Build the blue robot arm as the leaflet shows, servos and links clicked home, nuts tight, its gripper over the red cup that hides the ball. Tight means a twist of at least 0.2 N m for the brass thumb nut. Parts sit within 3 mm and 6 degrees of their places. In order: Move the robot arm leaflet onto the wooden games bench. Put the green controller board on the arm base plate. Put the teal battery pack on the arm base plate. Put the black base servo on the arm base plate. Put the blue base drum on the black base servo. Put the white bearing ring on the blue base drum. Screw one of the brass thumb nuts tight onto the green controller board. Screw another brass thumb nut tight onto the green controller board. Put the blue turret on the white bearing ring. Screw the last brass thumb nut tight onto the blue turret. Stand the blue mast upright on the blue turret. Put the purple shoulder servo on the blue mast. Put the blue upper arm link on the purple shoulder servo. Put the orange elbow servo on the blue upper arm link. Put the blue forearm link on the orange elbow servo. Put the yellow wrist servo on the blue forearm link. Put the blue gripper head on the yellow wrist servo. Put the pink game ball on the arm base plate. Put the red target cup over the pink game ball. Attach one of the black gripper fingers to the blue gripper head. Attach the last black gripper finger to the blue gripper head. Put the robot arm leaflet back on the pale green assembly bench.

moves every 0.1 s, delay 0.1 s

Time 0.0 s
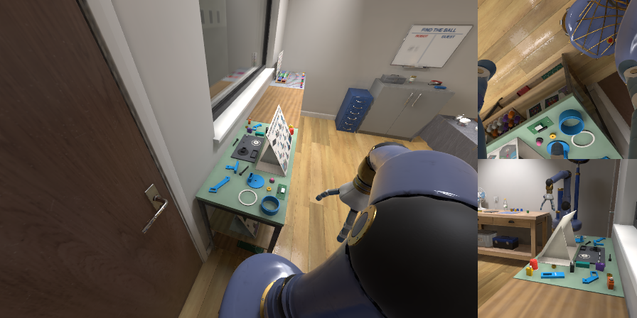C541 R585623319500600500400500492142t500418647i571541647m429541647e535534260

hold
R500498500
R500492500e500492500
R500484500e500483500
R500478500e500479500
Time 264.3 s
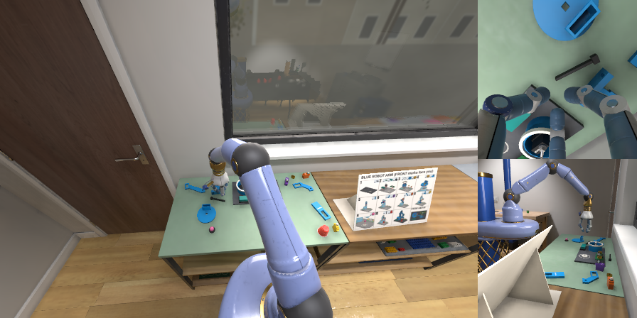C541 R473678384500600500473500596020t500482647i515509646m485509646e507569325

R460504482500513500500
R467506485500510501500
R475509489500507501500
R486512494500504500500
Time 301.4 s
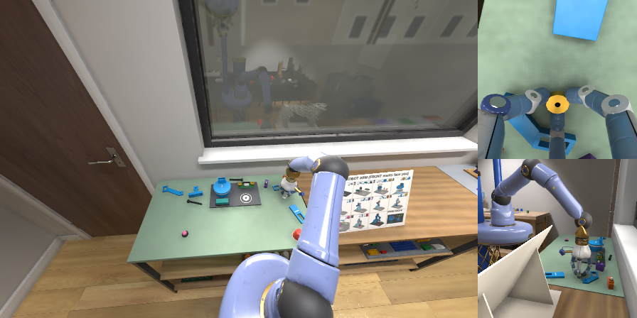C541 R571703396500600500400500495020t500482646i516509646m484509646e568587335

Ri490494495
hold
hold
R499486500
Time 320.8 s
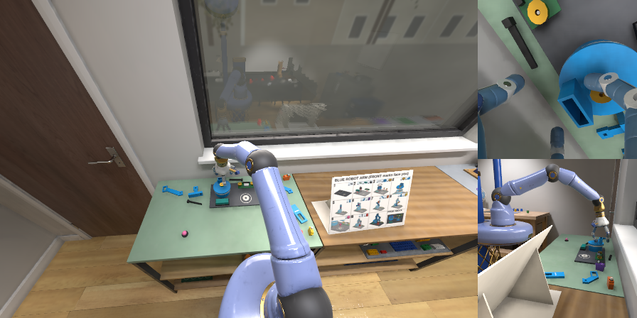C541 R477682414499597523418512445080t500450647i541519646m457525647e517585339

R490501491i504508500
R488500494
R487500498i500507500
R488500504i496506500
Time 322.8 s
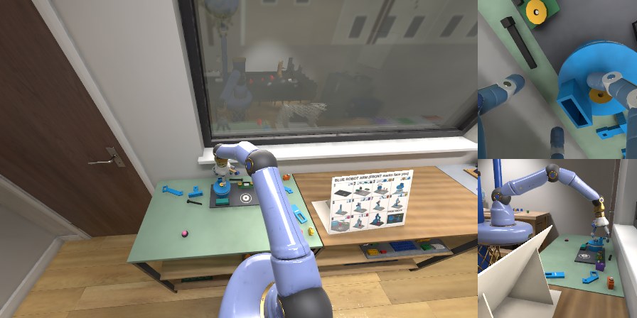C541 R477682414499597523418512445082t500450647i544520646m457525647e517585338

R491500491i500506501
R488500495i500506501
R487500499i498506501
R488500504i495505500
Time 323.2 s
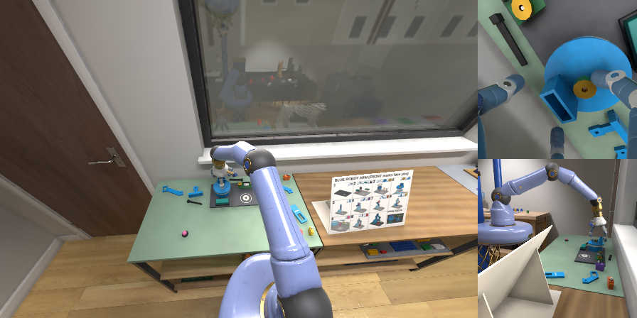C541 R474682411499597523418512444086t500450647i548524647m457525647e515583337

R491500507i494504500
R495500509i495501499
R498499510i496499499
R494496506i499497500
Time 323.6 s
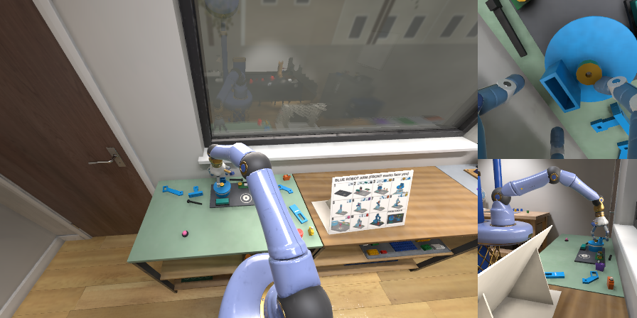C541 R470682414499597523418512445085t500450647i542530647m457525647e513587338

R489493502
R491494500i501496500
Ri501498500
hold
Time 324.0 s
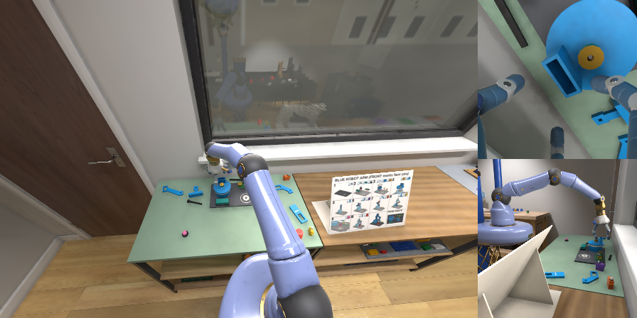C541 R467680415499597523417512445084t500450647i542526647m457525647e511589339

hold
R513496495
R525494492
R529496500
R525502510
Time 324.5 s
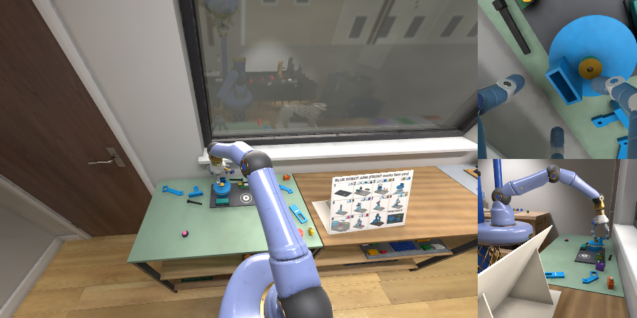C541 R472679414499597523417512445084t500450647i542527647m457525647e514584338

R514507511
R504509505
R496507498
R492504493
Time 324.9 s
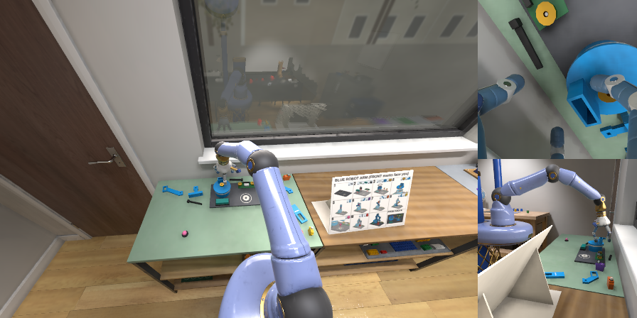C541 R479681417499597523418512445084t500450647i543525646m457525647e518586339

R493502490
R495501489
R494501489i503507501
R491501491i503508501
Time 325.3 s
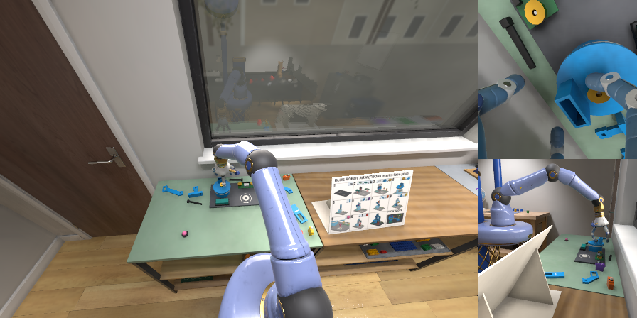C541 R477682414499597523418512444081t500450647i542519646m457525647e517584338

R488500495
R487500499i499507500
R489499504i496505499
R492499507i496502499
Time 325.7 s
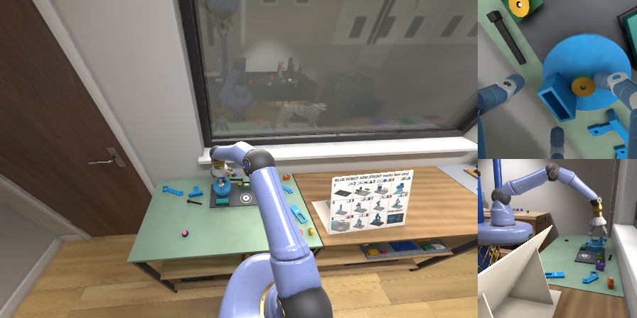C541 R473682411499597523418512445086t500450647i547527647m457525647e514584337

R495500509i496500500
R497499510i499497500
R494496506i499496500
R492493501i499495500
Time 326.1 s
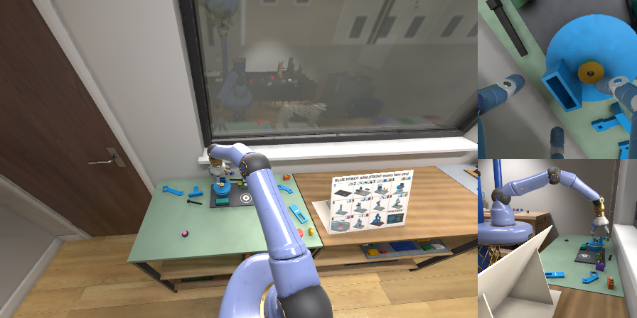C541 R470682415499597523417512445086t500450647i544530646m457525647e512588339

R504491495i499496500
R520491493i500498500
R528496500
R525503510
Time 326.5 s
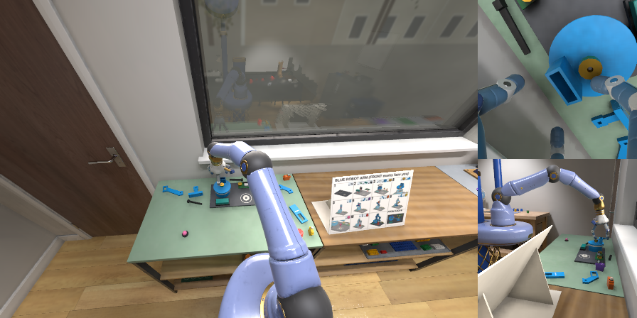C541 R472679414499597523417512445083t500450647i542525646m457525647e514584337

R514508511
R504509505
R496506498
R492503493
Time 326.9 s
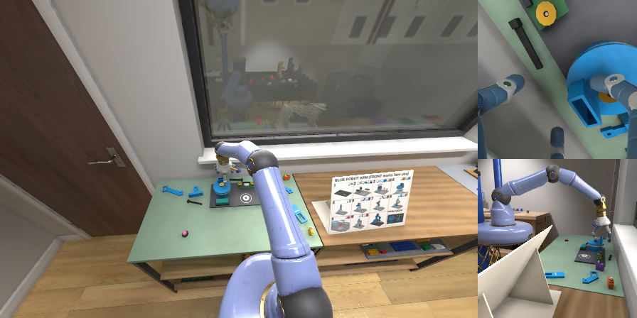C541 R479681417499597523418512445083t500450647i543525646m457525647e518586339

R493501490i500501500
R495500489
R494500489i500505501
R491500491
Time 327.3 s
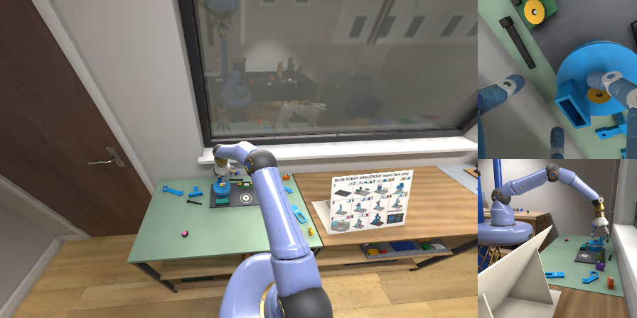C541 R477682414499597523418512445083t500450647i544520646m457525647e516584338

R488500495i500507501
R487500499i498506500
R489500504i495505500
R491500507i494504499
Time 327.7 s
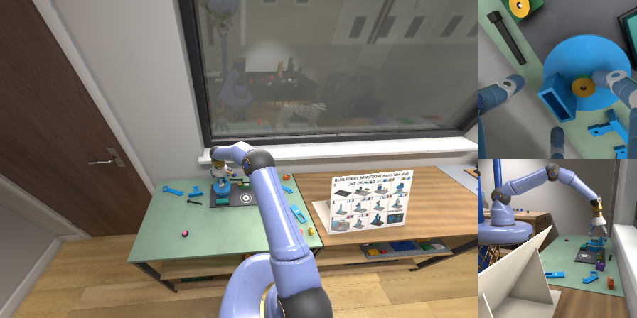C541 R473682411499597523418512444087t500450647i548525647m457525647e514584337

R496500509i495501499
R498499510
R494496506i499497500
R489493502
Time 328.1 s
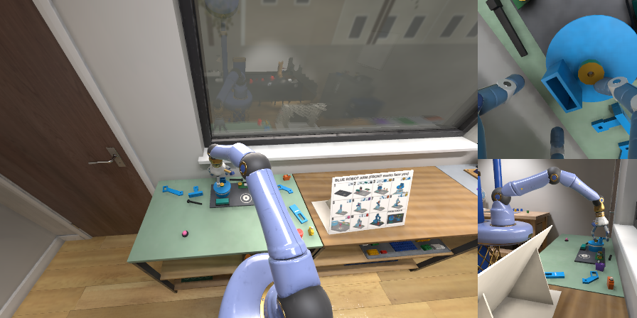C541 R470682415499597523417512445085t500450647i542530646m457525647e512588339

R491494500i501496501
hold
hold
hold
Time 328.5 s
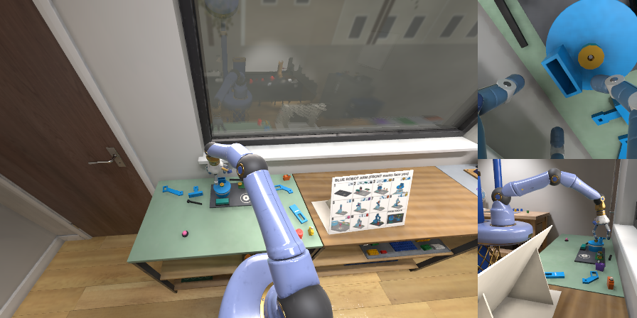C541 R467680415499597523417512445084t500450647i543525647m457525647e510589338

R513496495
R525494492
R529496500
R527502510i502497499
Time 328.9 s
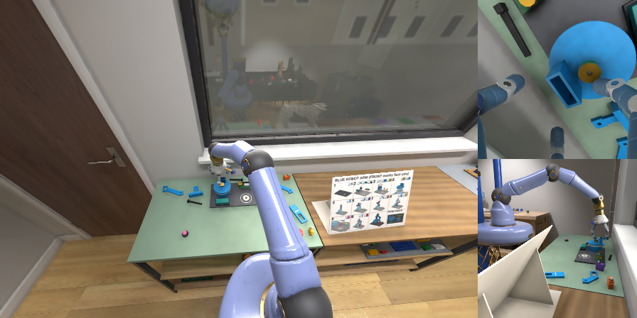C541 R474679414499597523417512445084t500450647i542528647m457525647e514584338

R515507511i501498499
R504510506i501498500
R495507499
R492503493
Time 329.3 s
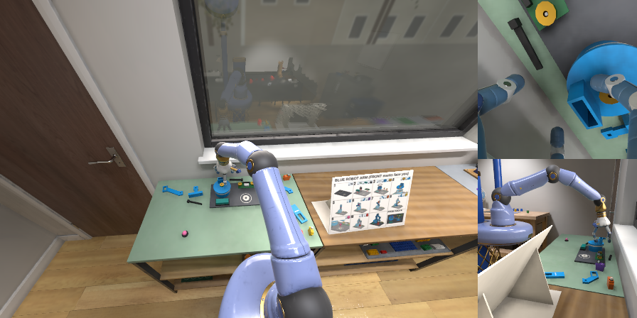C541 R479682417499597523417512445084t500450647i543525646m457525647e518586339

R494501489i500501500
R495501488i501505500
R493501489i502506500
R491500491i502507500
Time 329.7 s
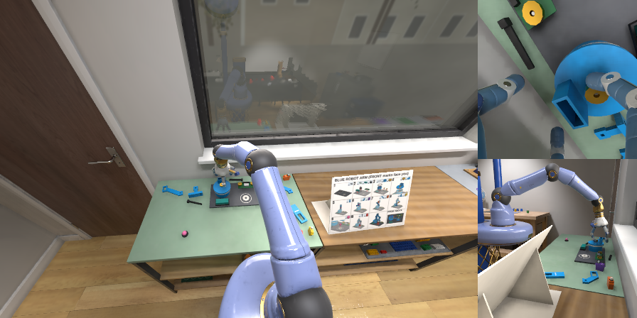C541 R477682413499597523418512445082t500450647i543519646m457525647e516584338

R488500495
R487500499i498507501
R489500504i496505501
R492499507i496503500
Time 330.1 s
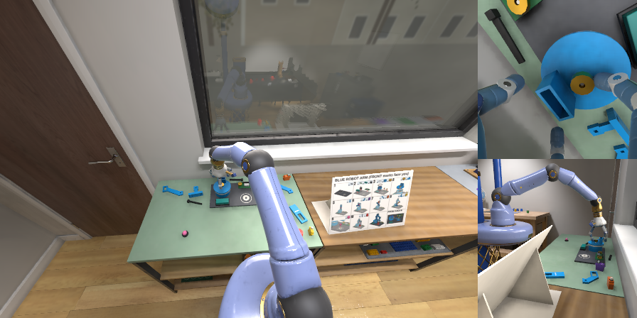C541 R472682411499597523418512445086t500450647i546528647m457525647e514584337

R496500509i496500500
R497499510i499497500
R493494507i499496500
R489489502i499495500
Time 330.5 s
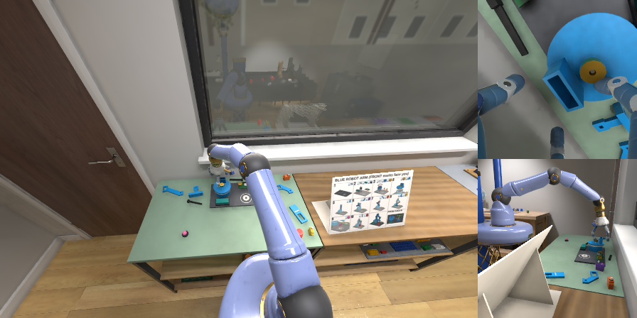C541 R470682415499597523417512445085t500450647i543529647m457525647e512588339

R491492499i500497500
hold
R500500500
hold
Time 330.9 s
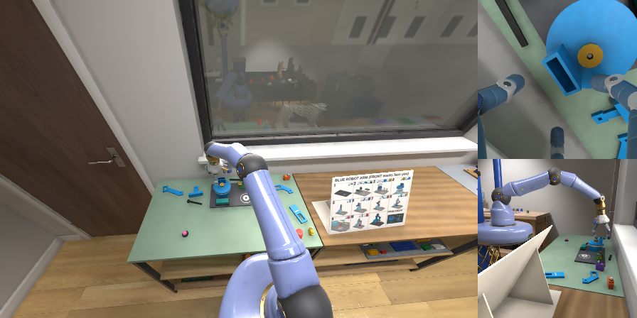C541 R467679415499597523417512445084t500450647i543525647m457525647e510589338

R502499499
R513497495
R525495493e521481498
R529498500
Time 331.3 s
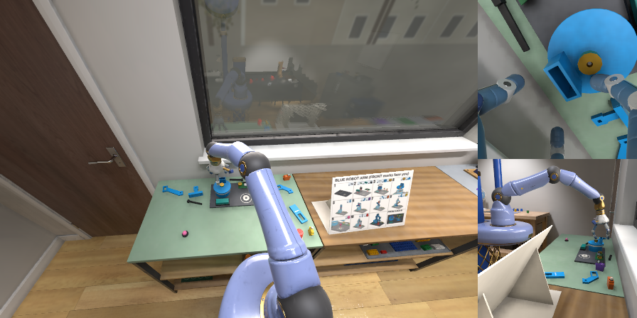C541 R471679414499597523417512445084t500450647i543525647m457525647e512586338

R525503510
R514508511
R504509506
R495506498
